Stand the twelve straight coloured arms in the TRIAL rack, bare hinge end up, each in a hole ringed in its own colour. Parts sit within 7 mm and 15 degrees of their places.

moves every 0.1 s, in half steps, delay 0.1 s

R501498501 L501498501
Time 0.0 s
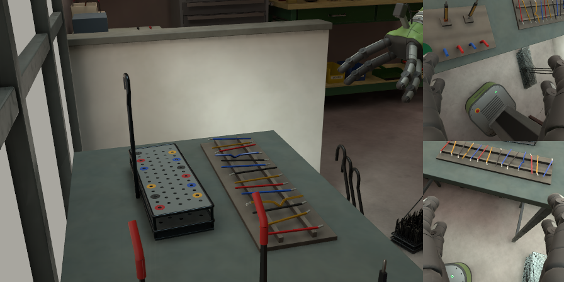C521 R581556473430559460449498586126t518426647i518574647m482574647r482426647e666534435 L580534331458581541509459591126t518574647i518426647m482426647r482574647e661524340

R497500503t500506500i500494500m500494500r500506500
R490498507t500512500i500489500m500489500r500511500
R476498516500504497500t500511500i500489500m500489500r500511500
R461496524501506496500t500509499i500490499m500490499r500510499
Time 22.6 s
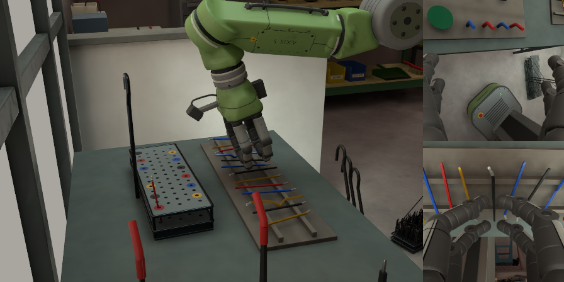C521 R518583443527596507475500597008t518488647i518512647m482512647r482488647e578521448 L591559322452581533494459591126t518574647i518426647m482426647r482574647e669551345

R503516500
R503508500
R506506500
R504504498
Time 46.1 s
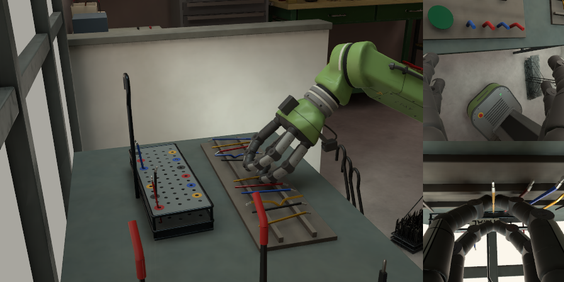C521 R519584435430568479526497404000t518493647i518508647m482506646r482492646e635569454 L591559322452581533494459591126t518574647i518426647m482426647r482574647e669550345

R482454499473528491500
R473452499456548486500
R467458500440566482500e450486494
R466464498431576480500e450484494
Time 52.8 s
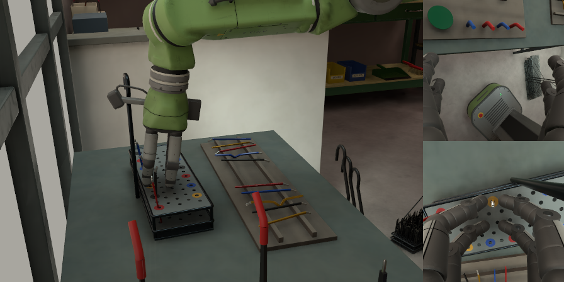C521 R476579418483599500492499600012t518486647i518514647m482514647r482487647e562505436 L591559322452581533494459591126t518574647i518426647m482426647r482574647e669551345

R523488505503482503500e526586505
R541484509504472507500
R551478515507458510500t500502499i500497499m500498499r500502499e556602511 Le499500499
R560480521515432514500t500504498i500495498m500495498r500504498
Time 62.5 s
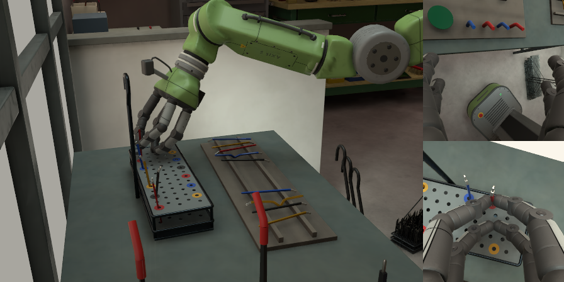C521 R469576448451582472448498585000t518492646i518507647m482506646r482493646e576538460 L591559322452581533494459591126t518574647i518426647m482426647r482574647e669550345

R503502497515500475500
R500502497515500475500
R497502497513500477500
R496502496513500477500
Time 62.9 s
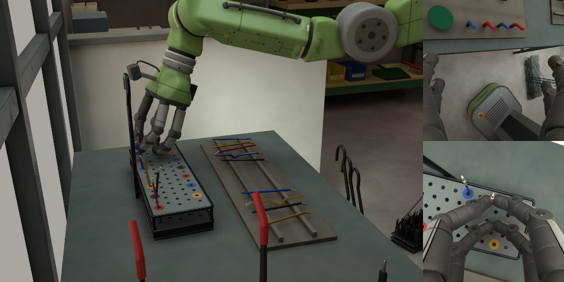C521 R469577448465592480447498585000t518492646i518507647m482506646r482493646e568526458 L591559322452581533494459591126t518574647i518426647m482426647r482574647e669550345

R497498494511500483500
hold
hold
hold
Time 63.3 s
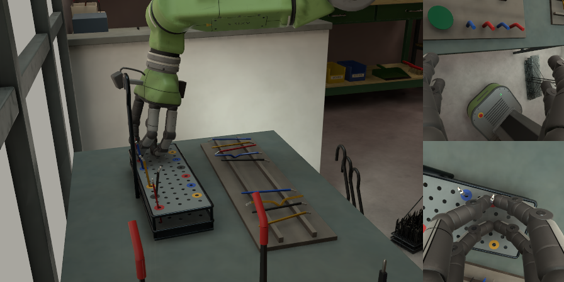C521 R468578447477596487447499585000t518492646i518507647m482506646r482493646e560505455 L590559322452581533494459591126t518574647i518426647m482426647r482574647e669550345

hold
hold
hold
R509492503501496501500t500502499i500497499m500498499r500502499e510542501
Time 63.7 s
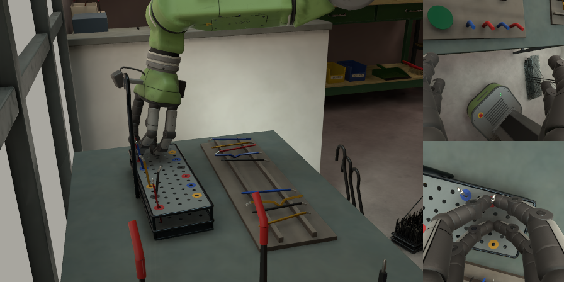C521 R468578447477596487447499585000t518492646i518507647m482506646r482493646e560506455 L591559322452581533494459591126t518574647i518426647m482426647r482574647e669550345

R522486509504488504500t500501500i500499500m500499500r500501500e527596503
R542480517509478508500t500499500i500501500m500501500r500499500e545630504
R556474522513466512500e551622507 Le499496499
R563478523520446519500t500498500i500503500m500503500r500498500
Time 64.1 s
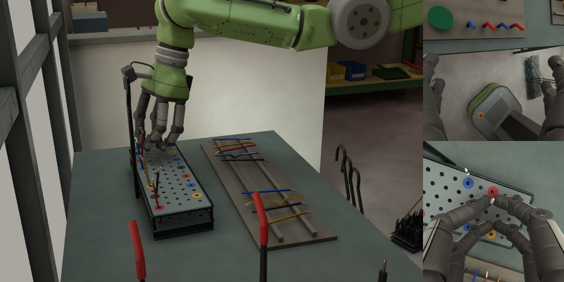C521 R473576450474596488439493579000t518491646i518507647m482507647r482492646e565522456 L590559322452581533494459591126t518574647i518426647m482426647r482574647e669551345

R560480524529426525500t500497500i500505500m500505500r500496500
R560484521536416529500m500504500
R557486518542414528500
R557488515546416527500
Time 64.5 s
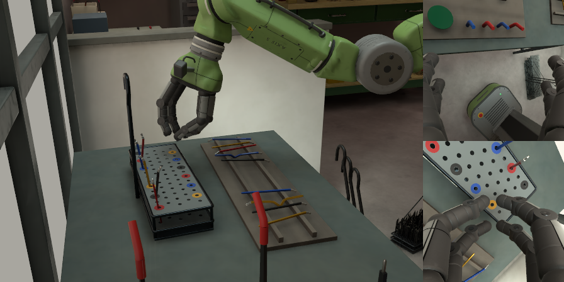C521 R484572454461592492413466536007t518488646i518512647m482511646r482489646e577543457 L591559322452581533494459591126t518574647i518426647m482426647r482574647e669551345

R557488515547416525500
R558492511552418524500
R560494507555420524500
R561496502557424524500
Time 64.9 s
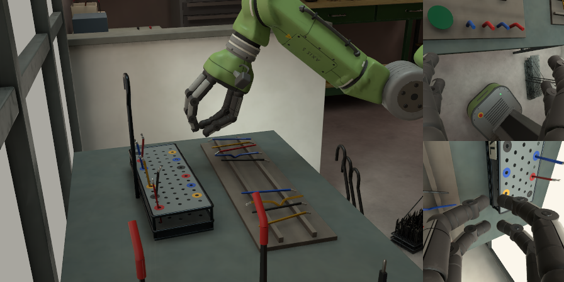C521 R495570457448585496419450469008t518488646i518512647m482512647r482488646e591556457 L591559322452581533494459591126t518574647i518426647m482426647r482574647e669550345

R561500500559426522500
R561506497563428521500
R561512497564430519500
R554524495566436518500
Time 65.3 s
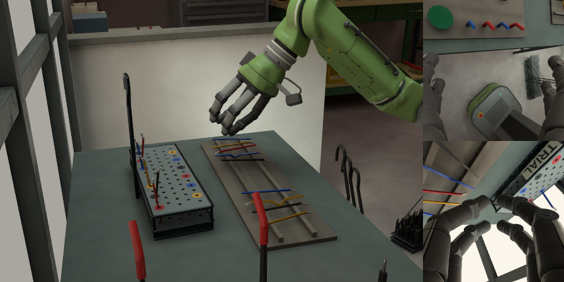C521 R506571457436577500457465417008t518488646i518512647m482512647r482488646e607566456 L591559322452581533494459591126t518574647i518426647m482426647r482574647e669550345

R547532494560444515500
R530528495544460511500
R515520495529474508500
R506510497514488505500
